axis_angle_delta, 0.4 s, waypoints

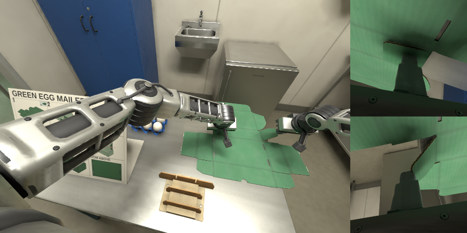R 609 -307 58, 48 3 -88, -9 100 -1, 0. L 585 -60 21, 49 -8 -87, -10 99 -14, 0. Base. Head 16 45. Camera 115 22 530, 68 19 -70, 27 -96 0

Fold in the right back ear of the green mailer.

right position: -0.5 5.8 -0.8; rotation: 0.98 0.17 0.09 5.6
left position: 0.0 -0.1 -0.8; rotation: -0.27 0.94 -0.18 0.5
base: 0.0 0.0 0.0
